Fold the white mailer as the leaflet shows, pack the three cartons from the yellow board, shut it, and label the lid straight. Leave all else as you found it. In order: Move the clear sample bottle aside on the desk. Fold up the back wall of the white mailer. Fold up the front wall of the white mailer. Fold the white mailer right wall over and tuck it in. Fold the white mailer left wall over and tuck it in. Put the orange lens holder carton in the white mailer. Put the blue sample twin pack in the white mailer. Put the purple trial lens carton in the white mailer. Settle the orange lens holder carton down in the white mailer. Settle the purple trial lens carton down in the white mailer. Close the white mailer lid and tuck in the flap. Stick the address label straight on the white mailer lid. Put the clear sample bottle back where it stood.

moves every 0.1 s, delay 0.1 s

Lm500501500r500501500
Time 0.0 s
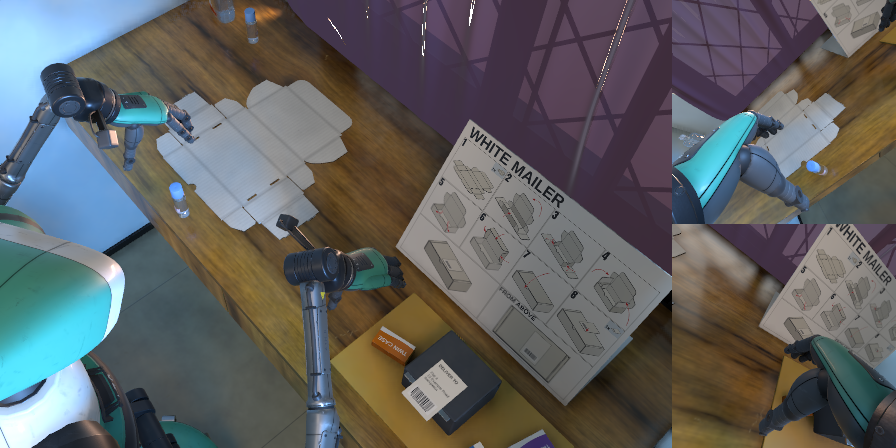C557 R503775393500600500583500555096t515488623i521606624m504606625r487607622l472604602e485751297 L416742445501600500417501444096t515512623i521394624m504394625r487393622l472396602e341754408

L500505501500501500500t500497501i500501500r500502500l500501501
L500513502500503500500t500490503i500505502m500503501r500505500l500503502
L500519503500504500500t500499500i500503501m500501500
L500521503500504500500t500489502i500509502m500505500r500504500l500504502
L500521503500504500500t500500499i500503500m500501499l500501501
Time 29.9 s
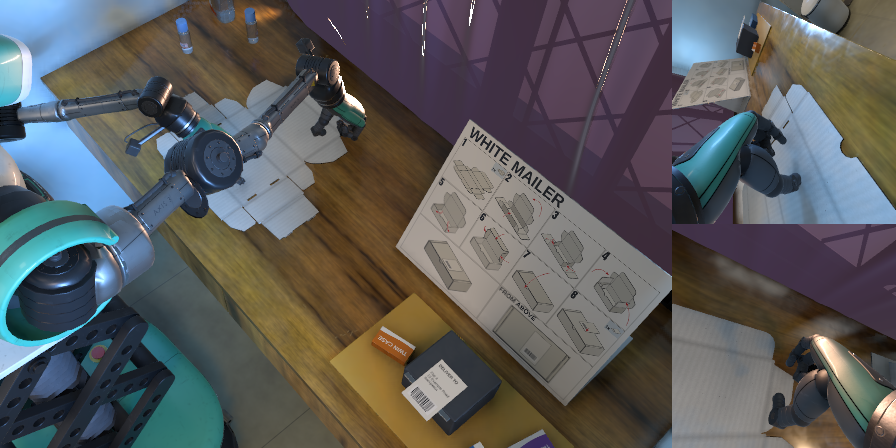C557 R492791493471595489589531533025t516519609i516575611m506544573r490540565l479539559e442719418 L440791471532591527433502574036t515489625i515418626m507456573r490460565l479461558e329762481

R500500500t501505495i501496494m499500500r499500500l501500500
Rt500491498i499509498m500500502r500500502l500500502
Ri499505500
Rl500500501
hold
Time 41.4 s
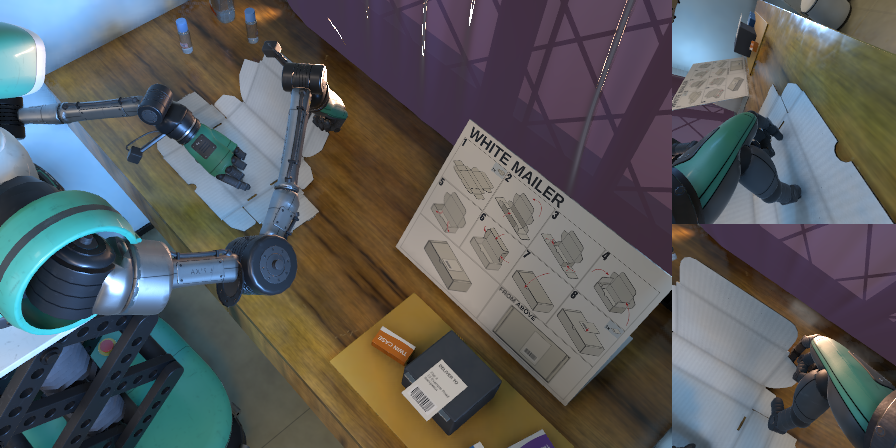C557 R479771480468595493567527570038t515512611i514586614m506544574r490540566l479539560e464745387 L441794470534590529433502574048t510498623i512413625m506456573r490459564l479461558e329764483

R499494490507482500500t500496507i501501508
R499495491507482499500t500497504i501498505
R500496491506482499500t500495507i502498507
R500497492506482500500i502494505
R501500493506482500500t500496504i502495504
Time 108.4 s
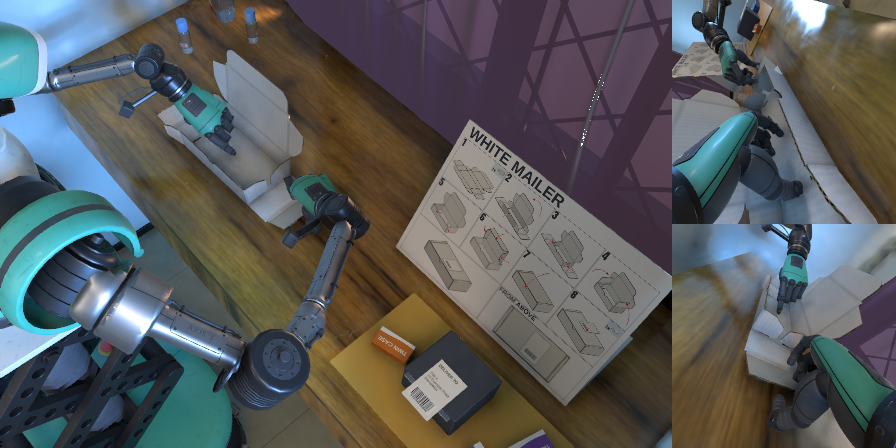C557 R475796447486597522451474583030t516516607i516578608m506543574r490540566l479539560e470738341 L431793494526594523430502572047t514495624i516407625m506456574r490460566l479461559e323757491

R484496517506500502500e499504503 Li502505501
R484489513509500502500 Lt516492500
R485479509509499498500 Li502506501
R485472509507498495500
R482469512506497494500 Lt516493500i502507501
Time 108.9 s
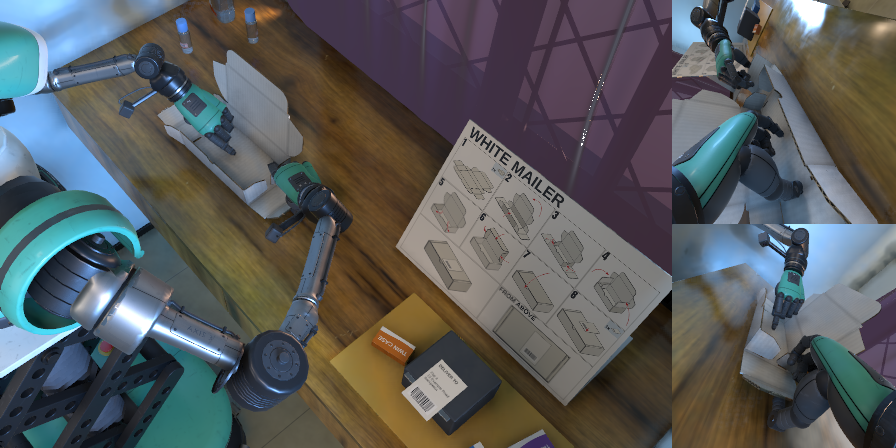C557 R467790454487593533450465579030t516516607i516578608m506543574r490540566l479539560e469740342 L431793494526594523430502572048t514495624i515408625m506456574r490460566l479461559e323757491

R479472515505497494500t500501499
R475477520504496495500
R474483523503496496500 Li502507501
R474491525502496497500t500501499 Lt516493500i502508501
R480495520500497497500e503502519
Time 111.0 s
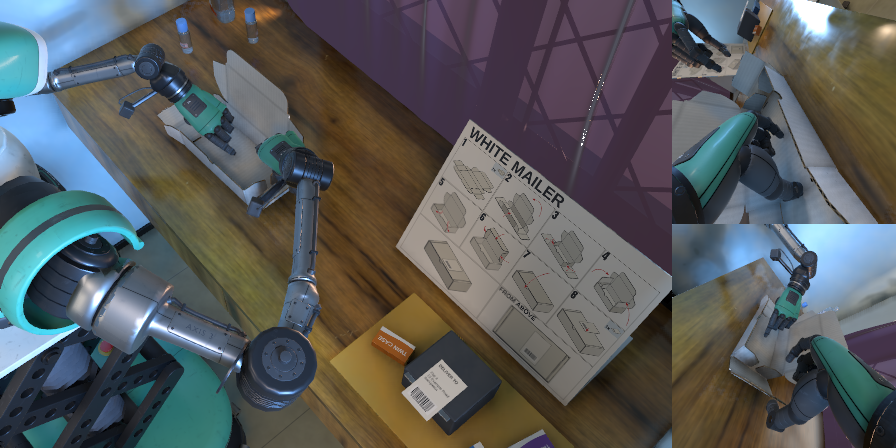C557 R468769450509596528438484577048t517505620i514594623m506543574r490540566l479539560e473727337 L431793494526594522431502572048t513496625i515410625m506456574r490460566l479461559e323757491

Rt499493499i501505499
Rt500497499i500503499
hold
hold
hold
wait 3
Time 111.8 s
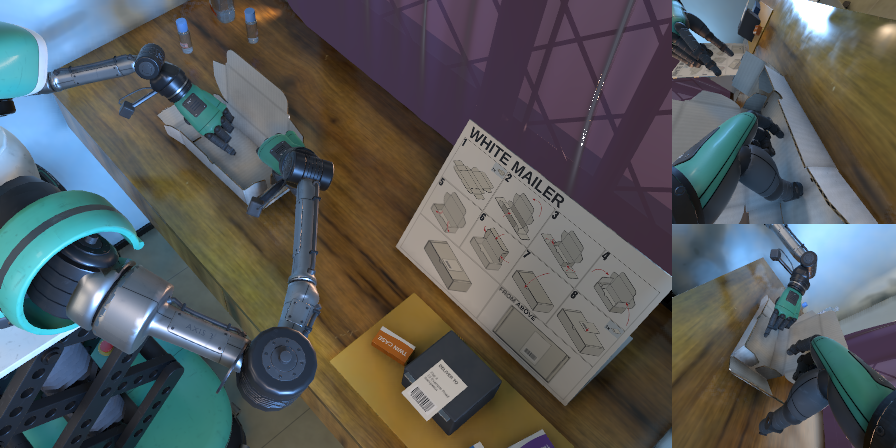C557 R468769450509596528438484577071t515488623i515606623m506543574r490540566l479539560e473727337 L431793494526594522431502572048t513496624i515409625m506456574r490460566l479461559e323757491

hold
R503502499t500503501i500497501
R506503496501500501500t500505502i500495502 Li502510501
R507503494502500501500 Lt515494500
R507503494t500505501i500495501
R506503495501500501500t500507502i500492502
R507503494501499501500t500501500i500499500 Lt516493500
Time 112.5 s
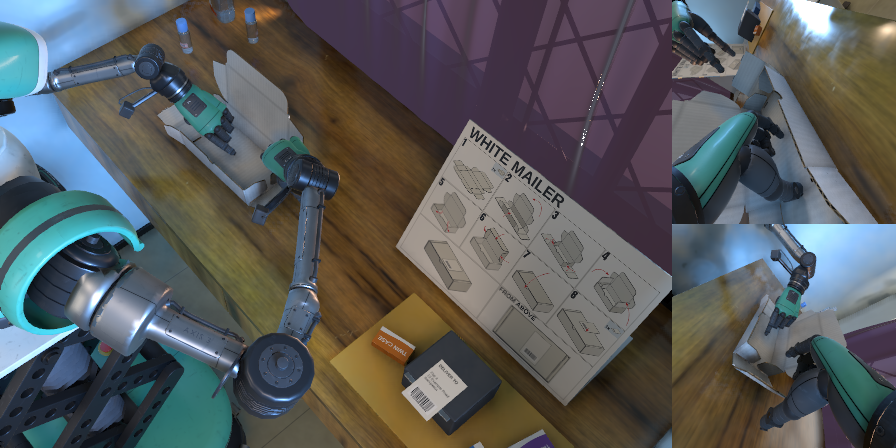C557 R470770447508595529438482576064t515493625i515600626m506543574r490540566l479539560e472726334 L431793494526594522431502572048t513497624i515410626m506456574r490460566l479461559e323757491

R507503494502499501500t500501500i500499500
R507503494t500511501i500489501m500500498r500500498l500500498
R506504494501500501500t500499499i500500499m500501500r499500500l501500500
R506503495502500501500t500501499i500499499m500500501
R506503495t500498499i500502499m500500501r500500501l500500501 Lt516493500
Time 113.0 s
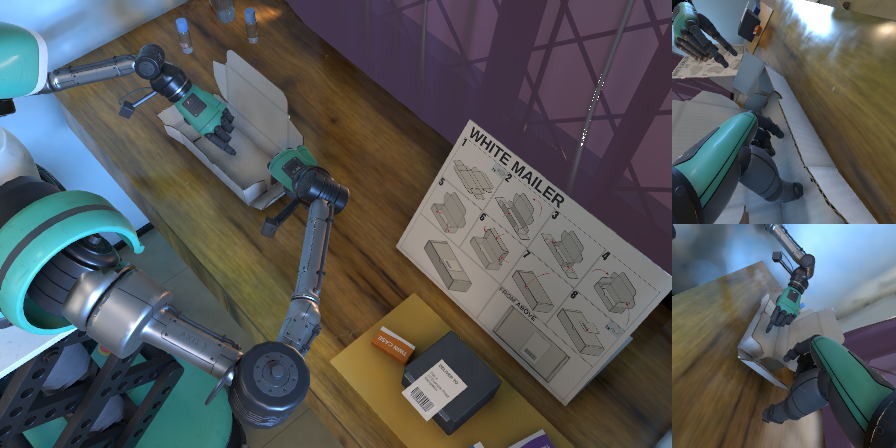C557 R473771443507594532438479575050t515502626i515590627m506544573r490540565l479539559e471724330 L431793494526594522431502572048t513497624i515410626m506456574r490460566l479461559e323757491

R507503494501499501500t500502500i500497500 Li503510500
R507503494501499501500t500504500i500495500
R507503494501499501500t500506500
R507502494502500500500t500508500i500496500
R506503494502500501500t500505500i500496500
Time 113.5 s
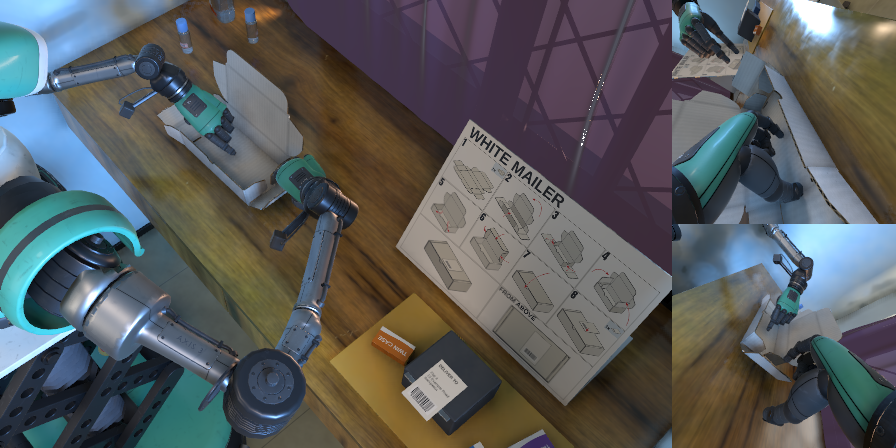C557 R476772439505593535437476574049t515503625i516589626m506544574r490540566l478539560e470723327 L431794494526594522431502572049t513497624i515410625m506456574r490460566l479461559e323757491

R506503494501499501500i500496500
R506502495501499501500t500503500i500496500
R506502495i500496500 Li503510501
R506503494501500501500t500505500i500496500 Lt516492500
R506506495501500501500t500508500i500495500 Lt516492501
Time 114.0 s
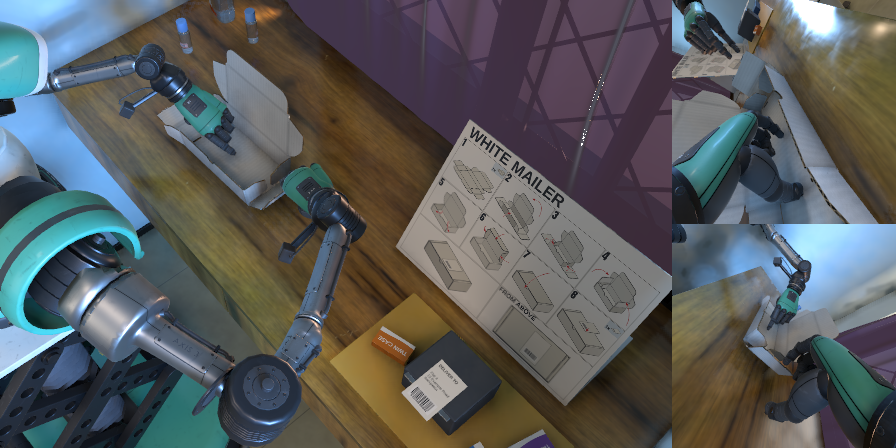C557 R478772436504592538437473573040t515509625i516583626m506544574r490540566l478539560e469721324 L431794494526594522431502572049t513497624i515409625m506456574r490460566l479461559e323757491

R505509497502499501500t500505500i500495500
R502515500i500495500 Li502511502
R500521502t500503500i500495500
R498525504500500501500t500503500i500495500e501507505 Lt515492500
R496525506501500501500t500504500i500495500e501509506
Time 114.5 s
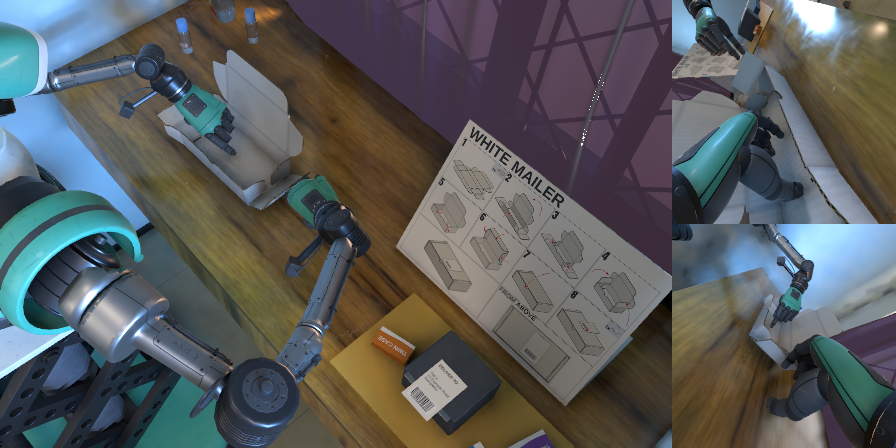C557 R480778434502591540437470571029t515515625i516576626m506544574r490540566l478539560e468722324 L431793494526594522431502572048t513497625i515410626m506456574r490460566l479461559e323757491

R491514513t500505500
R484502519t500505499i500495499
R479492524t501513497i501488497m500500497r500500497l501500498 Li502510500
R477490525t499501500i499500500m500500501r500500501l501500500
R477490526t499498501i499504501m500500501r500500501
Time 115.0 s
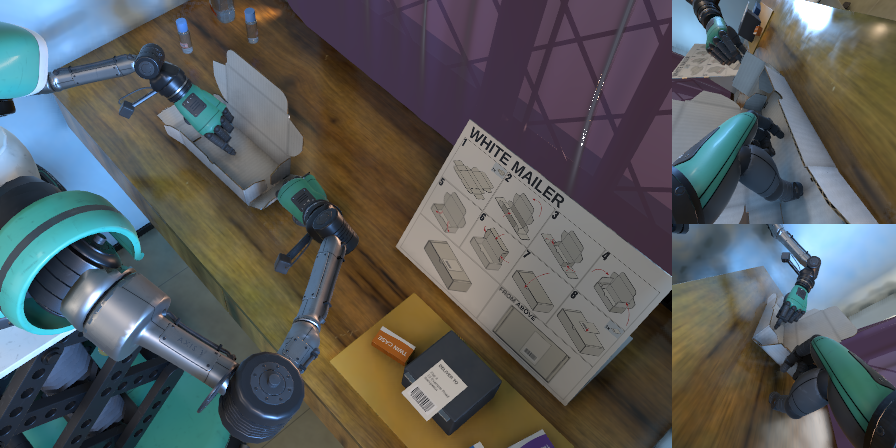C557 R473783441502591541437469571017t516524624i516567625m506544573r490540565l479539559e469727328 L431793494526594522431503572048t513496624i515410626m506456574r490460566l479461559e322757491

R478492526501499501500t499495501i498508502l500500501
R477495527505498504500 Li503510500
R478500526507497506500t500501500
R480505524505497504500t500501500i500501500
R482509521501497501500
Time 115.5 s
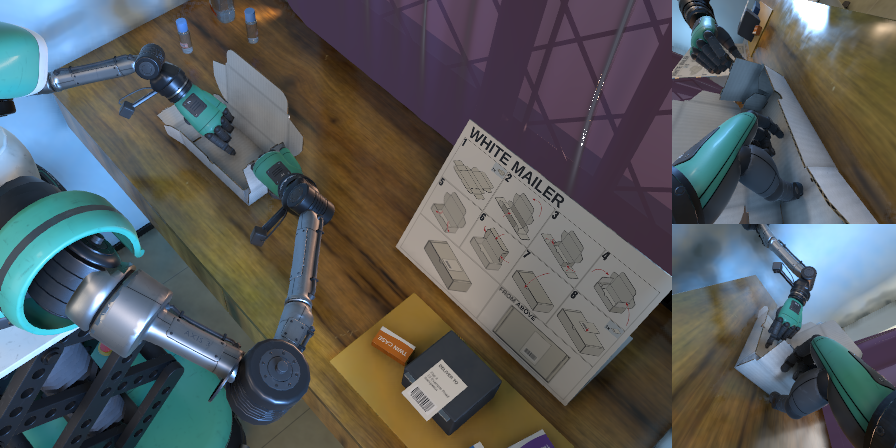C557 R461779454497589546437462568020t515523624i515571626m506543574r490540566l479539559e470734336 L431793494526594522431502572048t513497624i515409625m506456574r490460566l479461559e323757491

R484512518497498498500i500501500e503506518
R487513515494499495500 Li502511501
R492512511490501492500
R495510507487504489500t500502500i500498500
R499509505485505488500t500506499i501493499m500500499r500500499
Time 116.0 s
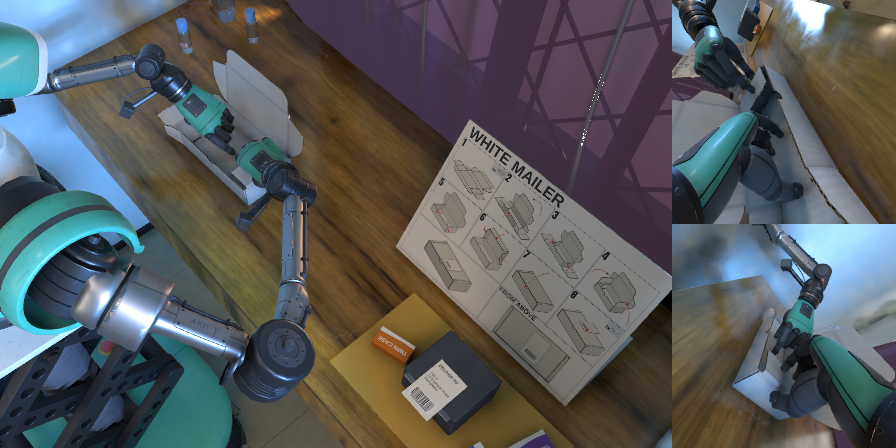C557 R454784462500591541433470568019t515523624i515571626m506544574r490540566l479539559e472737345 L431794494526594522431502572048t513497624i515409625m506456574r490460566l479461559e323757491

R500509504486505488500t501508498i501492498m500500498r500500498l500500498 Li503511501
R501508503491504492500t501508499i501493499m500500497r500500497 Li503511502
R501504502496502497500t501507499m500500497r500500497l500500497
Rt501507499i500495499m500500497r500500497
Rt502508498i501494498m500500497l501501498
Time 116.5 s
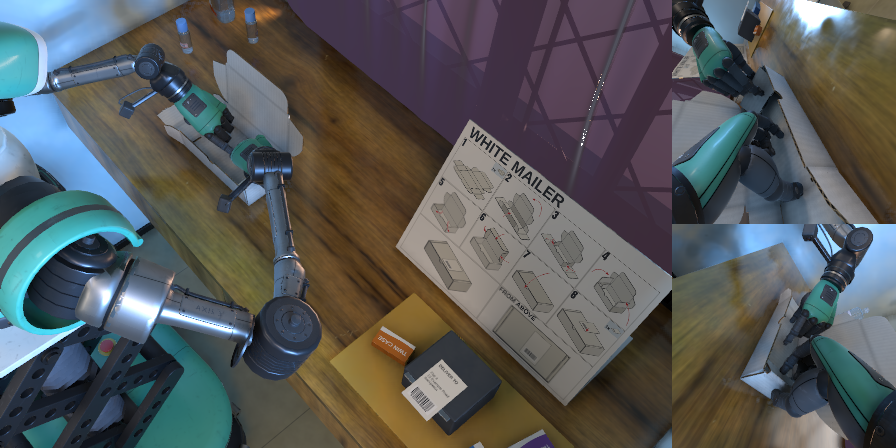C557 R454787462517596523435494576013t514527624i516566625m506543571r490540563l479539557e474735352 L431793494526594522431503572048t513497624i515410626m506456574r490460566l479461559e323757491

R501502502t502510498i501492498m500500497r500500497l501501498
Rt502507499i501496500m500500497l501501498 Lt515491500
Rt502504499i500499500m500500497r500501497l500500498 Li503511500
R500502502500500500500t501502500i499501501m500501498l500501498
R500507502498501499500i499502500m500501500r499501500l500501500 Lt515491501
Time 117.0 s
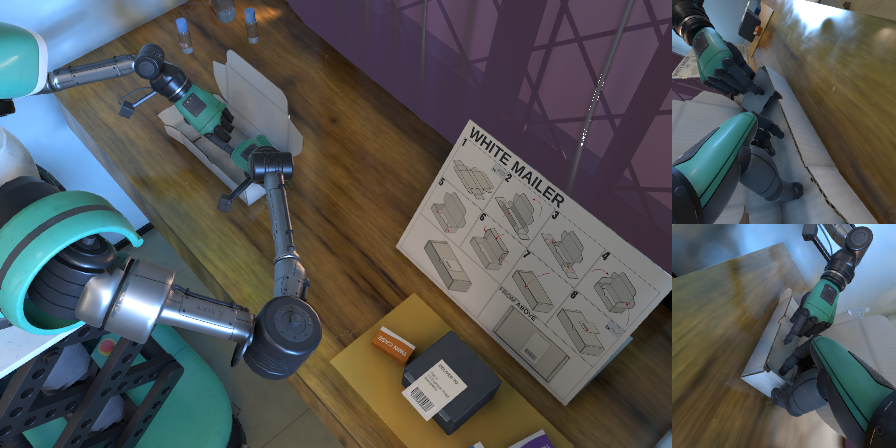C557 R454787462517596523435494576011t515528624i516564625m507544567r490540560l479540554e474735352 L431793494526594522431503572048t513497624i515410626m506456574r490460566l479461559e323757491

R500512502496501497500t501501500m500500502l500500501
R501515502t501501500i500501500m500500503r500500503l500499502
R501515502498501499500t501500500m500499503l500499502
R501510502m500500503r500500503l501499502
Rl501499502
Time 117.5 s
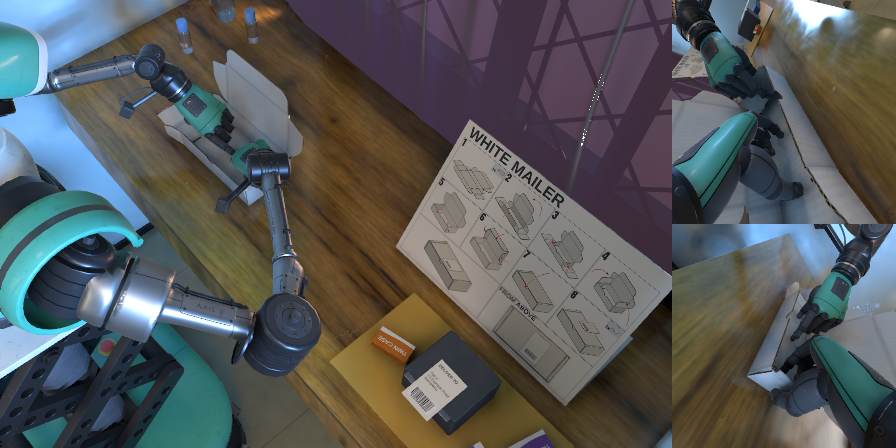C557 R454792462520596519436498577014t515527624i515567625m507544568r490541561l478540555e474736354 L431793494526594522430502572048t513497625i515410625m506456574r490460566l479461559e323757491

Ri499500500m500500503r500500502
R501503501t500504499i500498499l500500501 Lt515491500
R502503500t501517496i502485496m500500501
R502502500t502526492i504476492m500500499r500500498l500501499
R503501500500499500500t503526491i504477492m500500497r500500497l500501498 Li502511501
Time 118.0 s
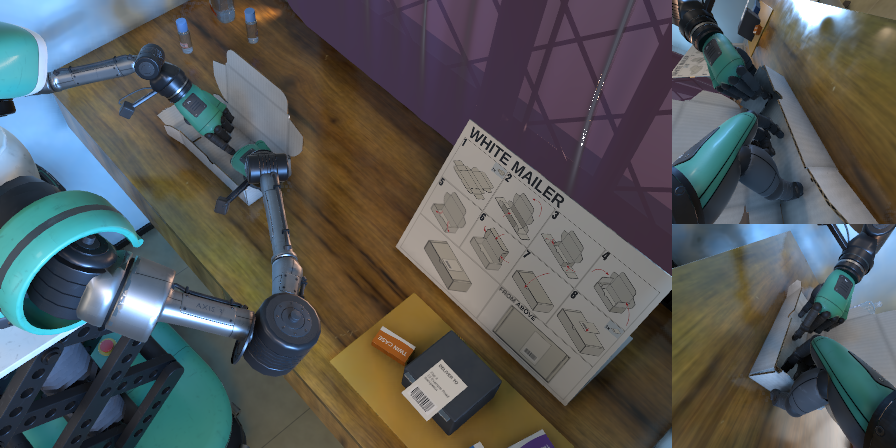C557 R454793462521596518436499577013t515527624i515565625m507544571r490541564l479539557e473737354 L431793494526594522430502572048t513496624i515410625m506456574r490460566l479461559e323757491

R503501500t504528490i504479492m500500497
R503500499t504529489r500501498l500501498
R503499499i504479491r500501498l500500498
R503499498t504529488i503477490m500499498
R503499498500499501500t504529488i502476489r500501498 Li502512500
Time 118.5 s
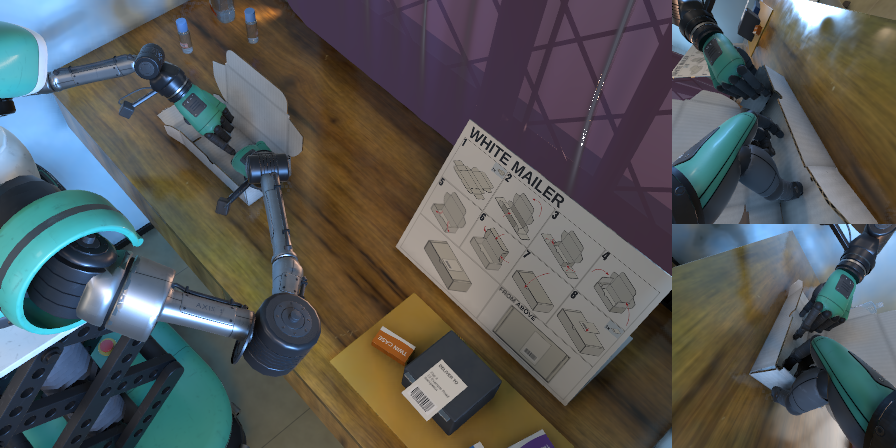C557 R455793462521596518436500577008t516531624i519561624m506547570r490541560l478541554e474736354 L431793494526594522431502572048t513496624i515409625m506456574r490460566l479461559e323757491

R503499497t503530487i499475488m500499498l501500499
Rt504531486i503474488m500499498 Lt514492500i502513500
R504498498t505534485i505472487
R505498497t505534484i504470485l500501499
Li502512501
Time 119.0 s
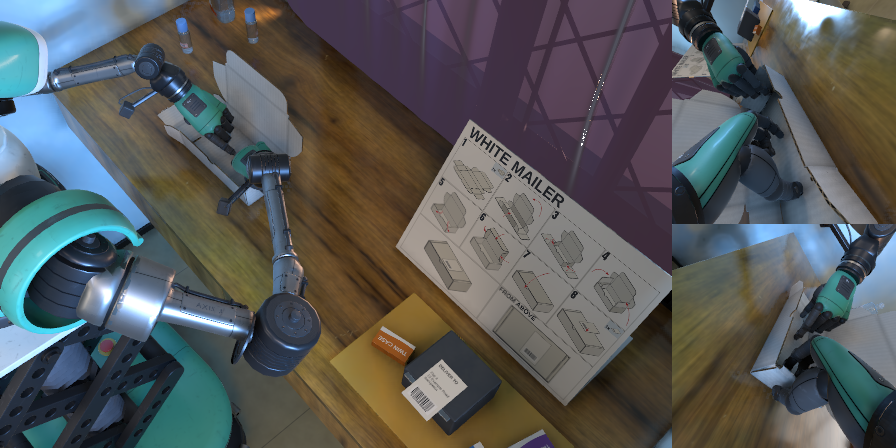C557 R455792461521596518435500576007t515533623i517561624m506549570r490542558l479540553e474736353 L431793494526594522431502572047t513496624i515410625m506456574r490460566l479461559e323757491

Rt506535483i506468484m500499498r499500499 Lt514493500
R504498499t506536482i506467483
hold
Rt507537481i507467482 Li502509501
Rt507538480i507466481r500501499l500500499 Lt513495501
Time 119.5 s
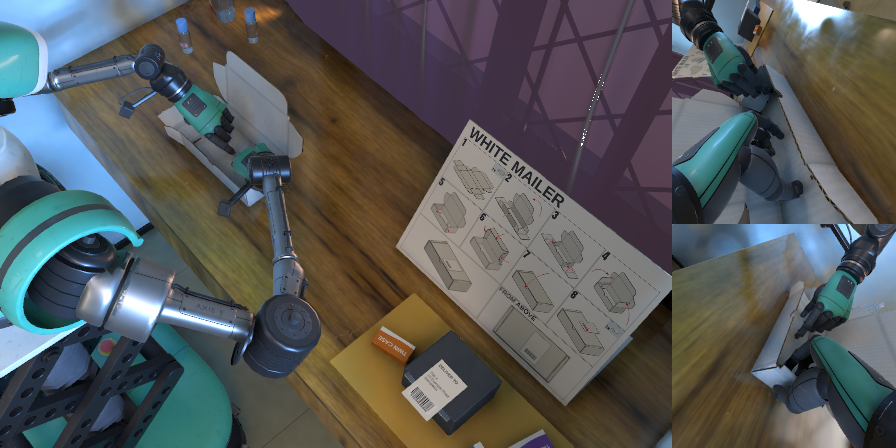C557 R455793460521596518435500576006t515533623i516560624m506550570r490542557l478541552e474736353 L431793494526594522431502572045t514495624i515412625m506456574r490460566l479461559e323757491

Rt507539479i508465480m500499498 Lt513496501
Rt507540478 Li503508501
R503496500t508540477i508464478r500500499
R503495501 Lt512497500i503507500
R503494501
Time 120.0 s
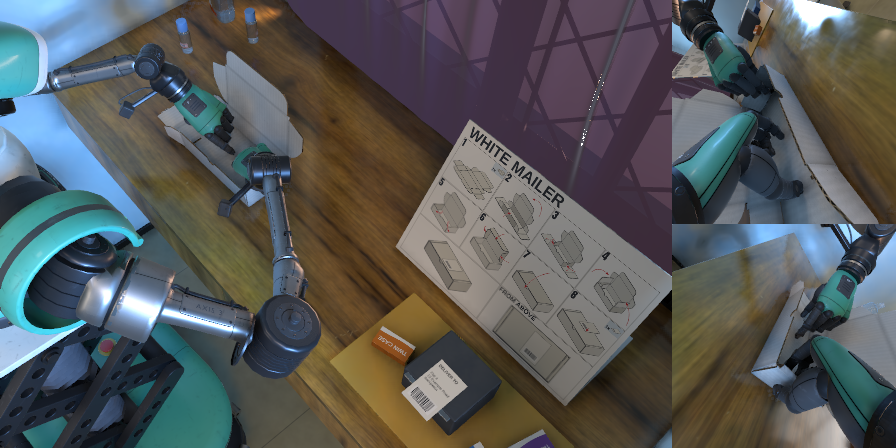C557 R455793460521596517435500576006t515534623i516560624m506550570r490543557l478541551e474736353 L431793494526594522431502572045t514495625i515412626m506456574r490460566l479461559e323757491

Lt512498500i503506500
Li502506501
Lt511498500i502505501
R503495501 Lt511499500
hold
R503497501t506533484i506470485m500499498 Lt511500501i503504501
R503501501t505526489i504477490l500501499
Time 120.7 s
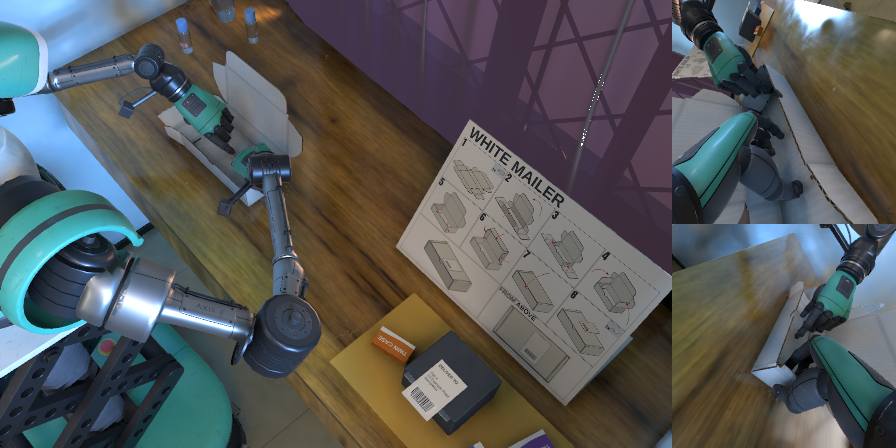C557 R455792460521596517435500576006t515534623i516559624m506550570r490543556l478541551e474736353 L431793494526594522431503572045t514494624i515412625m506456574r490460566l479461559e322757491

R503505501t505521492i503481493
R503507501t505518494i502484494 Lt510501501i502503501
R503510500t504516495i500486495 Lt510502500
R503514500t504514495i501489496
R503515500t504513496i501490497 Li503502501
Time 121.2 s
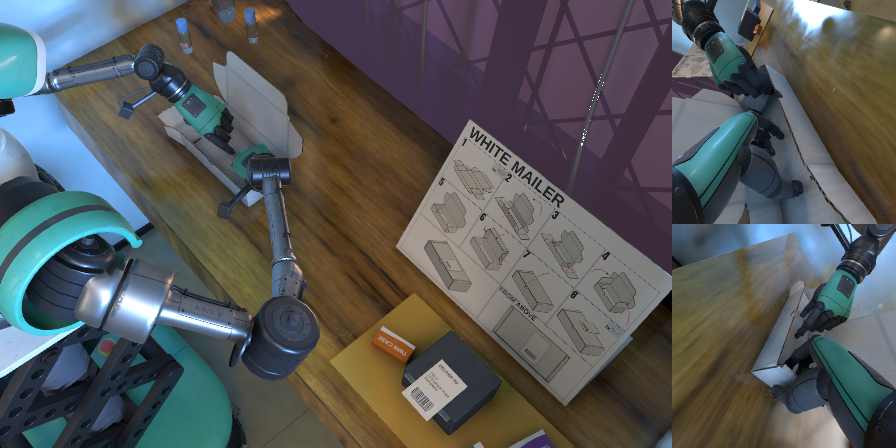C557 R455793460521596519435499576007t516533624i516560625m506551569r490543556l478542550e473736353 L431793494526594522430502572045t513494625i515412626m506456574r490460566l479461559e323757491

Rt501512497 Lt510503500i503501500
Rt501511497
Ri501494498 Lt510504500
Rt501511497m500498500 Li503500500
Ri501495498 Lt510505500
Rt503523492i503484493m500497501r500500501l501499502
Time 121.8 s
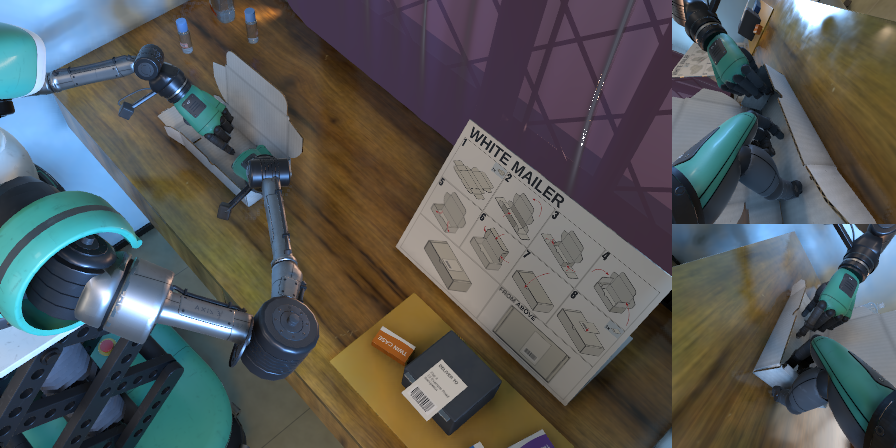C557 R455794460521596519435499576007t515532624i516556623m506551567r490543556l478542550e473737353 L431793494526594523430502571045t513494624i515411625m506456574r490460566l479461559e323757491

Rt505536482i506472484 Lt510506500
Rt506541478i507468480l501499501 Li504500501
Rt506542477 Lt510507500i504499501
Rr500500499l500500499
Rt506541478i506472482m500497500
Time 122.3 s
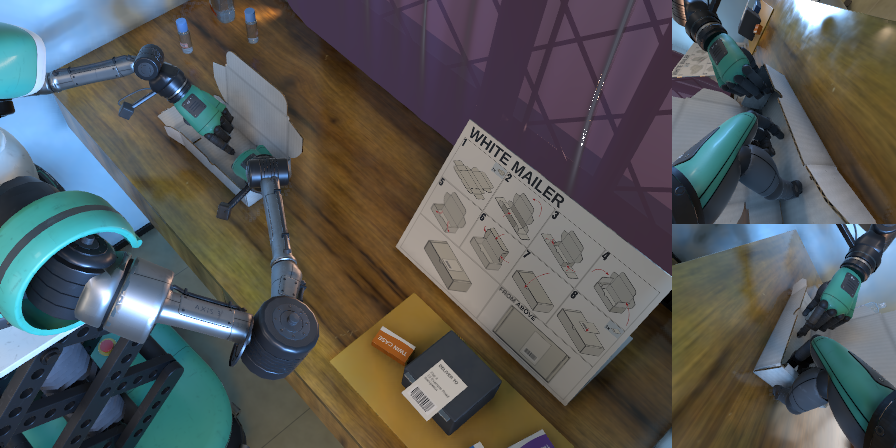C557 R455794460522596518435501576003t515533623i517552622m506551568r490543557l478541552e473737353 L431793494526594522430502571045t513494624i515411626m506456574r490460566l479461559e323757491

Lt510508499i504498500
Lt509508499
Li504497500
Lt509508500
hold
R503511500t505534484i504478488m500497500l500501500 Li504497501
R503513500t504527489i503484493 Lt508509500i504496501
R503514500t503522492i502488495 Lt508509499
Rt503519494i502490496
Rt502517495i501493497 Lt508509499i504495500
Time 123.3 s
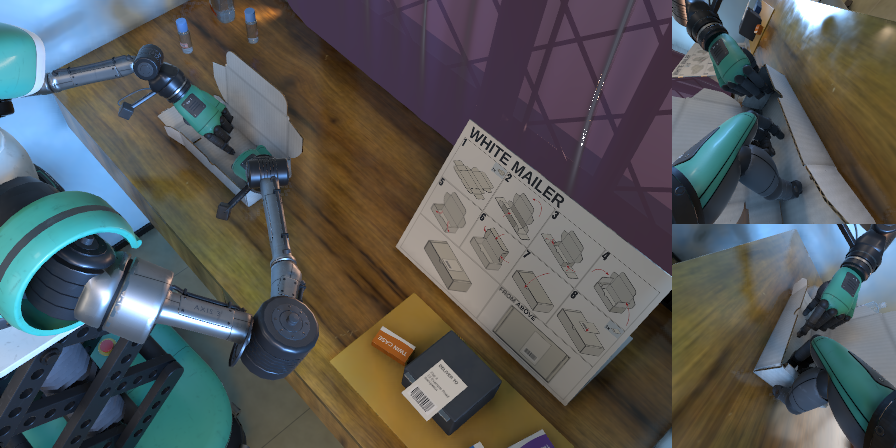C557 R455794460523596518435501576004t515533623i517552623m506552567r490543556l478542551e473737353 L431793494526594522430503571045t513494624i515411626m506456574r490460566l479461559e322757491

Rt502515496i501494498 Lt507509499
Rt502514496i500496498 Li504495499
Rt503526490i503485493m500496501r500499502l501499501 Li504494499
R504513499t506540480i506473483 Lt506508499
Rt506542477i506471481r500500502 Lt506508500
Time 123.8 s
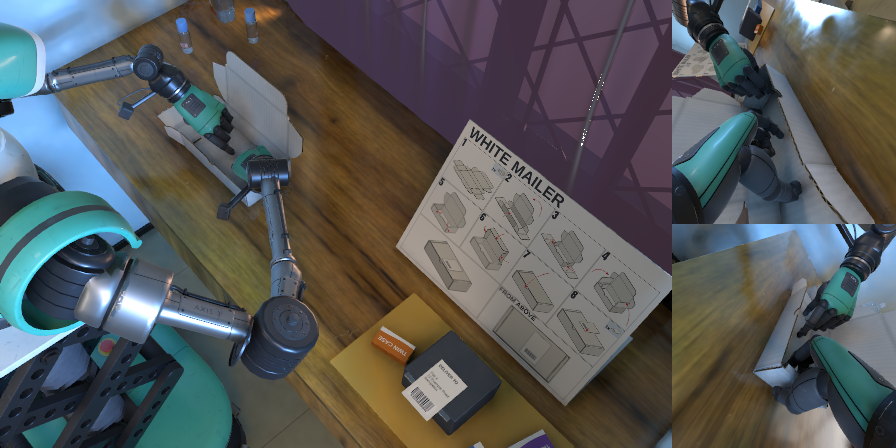C557 R455795461522596519435500576004t514532624i517551622m506551567r490543555l478542551e473737353 L431794494526594522430503571045t512494623i515410625m506456574r490460566l479461559e322757491

Rt506543477i506472481m500497500r500500501
Lt507507500
Ri506472481 Lt507507500
Rl500501500
Lt507506500
hold
Li505496501
Lt507505500
R504514499t505536483i504478487l501500500
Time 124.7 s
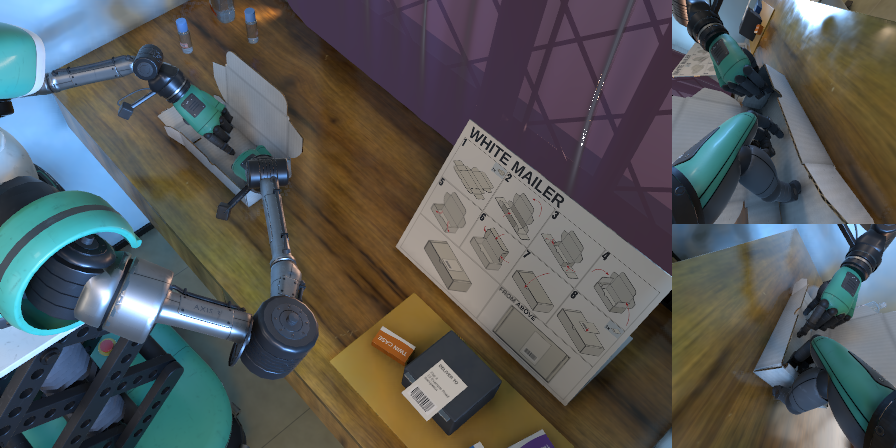C557 R455795460523596518435501576003t514533624i517550622m506551567r490544555l478542551e473737353 L431794494526594522430503571045t512494623i515410625m506456574r490460566l479461559e322757491

R503515500t504529488i503485492m500498500l501500499
R503517500t503522492i502491496 Lt507505500
R503519500t502519495i501495498
Rt502516496i500497499m500497500r500500501 Lt507504500
R503519499t501514497i499499500
Rt501513496i499501500l500500501
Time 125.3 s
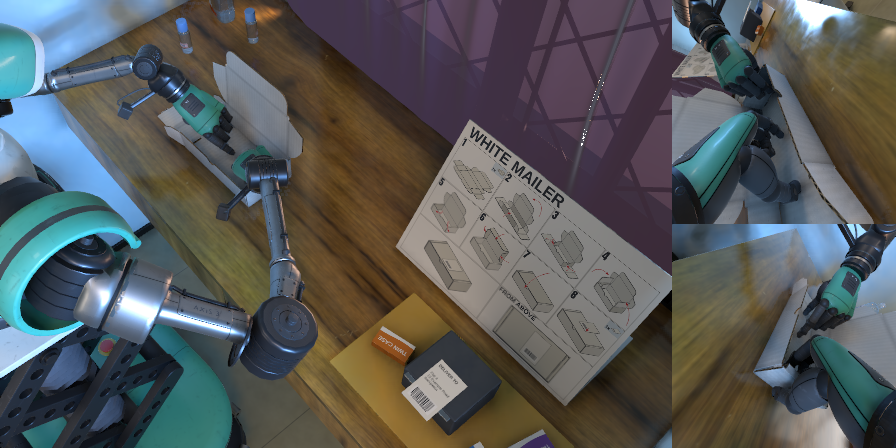C557 R455795461523595519435500576004t515531624i518550622m506551567r490543554l478542550e473737353 L431794494527594522430504571045t512494623i515409626m506456574r490460566l479461559e322757491

Rt502512497i500502501 Lt508503501
Ri499503501
Rt501511498 Lt507503501
Ri499504502 Li505497500
Rm501497500
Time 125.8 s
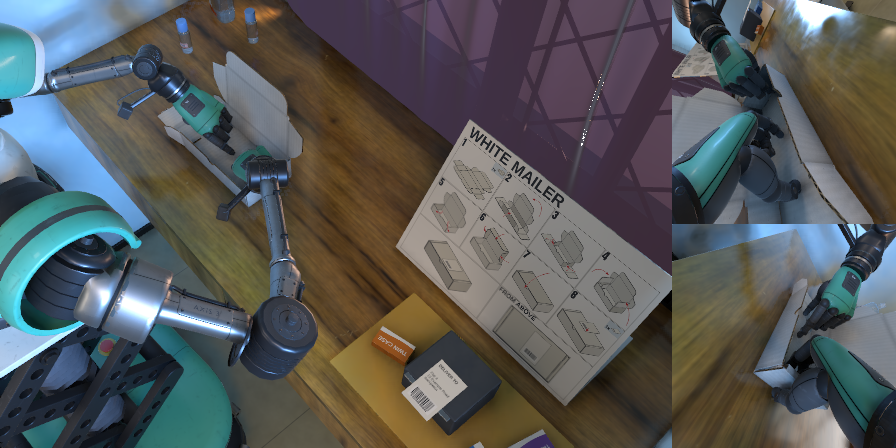C557 R455795461523595519435500576005t514530625i517550621m506550567r490543554l477542551e473737353 L431794494527594522430503571045t512493623i515409626m506456574r490460566l479461559e322757491

Rt501510498
R503518499498500504500r500499502l501499501
R502517498496500506500m500497500 Lt506504501
R502517497494499508500i499505502
R502516497493499509500 Li505498500
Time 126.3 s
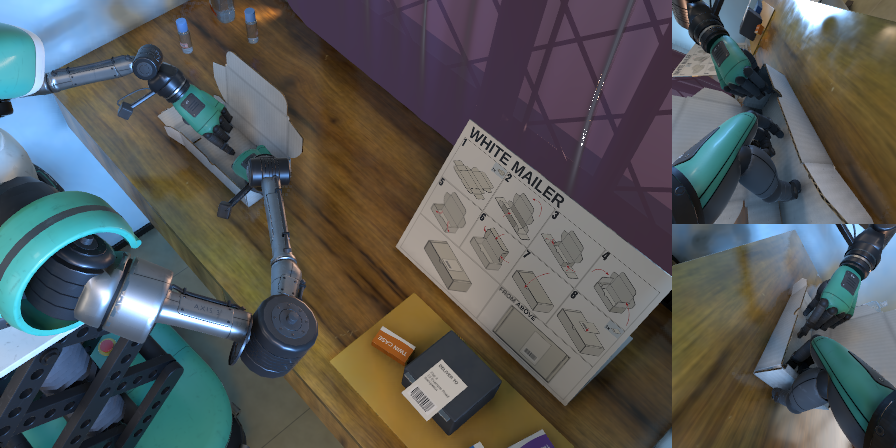C557 R454795461520597517435500576005t513529625i517550622m506550567r490543554l478541551e473737354 L431794494526594522430503571045t512493623i515409625m506456574r490460566l479461559e322757491

R502516497493500509500m500497500r500500503 Lt506505501
R502516496493500509500
R502516496494500508500 Lt506506500
R502516497 Lt506506500
R503516497497501505500
